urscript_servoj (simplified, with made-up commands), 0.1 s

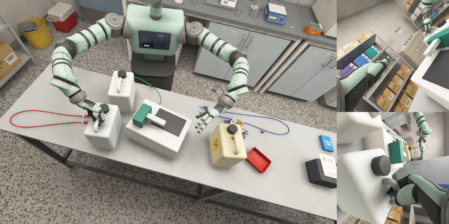R joints 81 60 -49 71 124 -75 -48, 662 -232 184, 50 -5 -87, 10 100 0, 0, tips 14 49 98, 20 49 103, 4 48 102. L joints 79 67 -51 76 123 -49 -10, 670 230 227, 33 -32 -89, -67 59 -46, 25, tips 47 -87 62, 23 -121 81, 4 -129 86. Torso joints 237. Base. Camera 1003 6 853, -52 10 -85, 1 99 11
right: servoj([1.4137, 1.0439, -0.8517, 1.2373, 2.1568, -1.3120, -0.8449])
right: rq_move(255)
right: set_thumb([0.014, 0.049, 0.098])
right: set_index([0.020, 0.049, 0.103])
right: set_middle([0.004, 0.048, 0.102])
left: servoj([1.3785, 1.1661, -0.8893, 1.3279, 2.1478, -0.8636, -0.1764])
left: rq_move(176)
left: set_thumb([0.047, -0.087, 0.062])
left: set_index([0.023, -0.121, 0.081])
left: set_middle([0.004, -0.129, 0.086])
set_torso([0.237])
set_base([0.000, 0.000, 0.0000])

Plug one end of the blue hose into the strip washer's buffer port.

right: servoj([1.4135, 1.0558, -0.8464, 1.2520, 2.1612, -1.3113, -0.8395])
right: set_thumb([0.020, 0.074, 0.076])
right: set_index([0.016, 0.028, 0.093])
right: set_middle([0.005, 0.033, 0.094])
left: servoj([1.3760, 1.1731, -0.8893, 1.3398, 2.1450, -0.8590, -0.1717])
left: rq_move(175)
left: set_thumb([0.046, -0.087, 0.062])
left: set_middle([0.003, -0.129, 0.085])
set_base([0.000, 0.000, -0.0003])
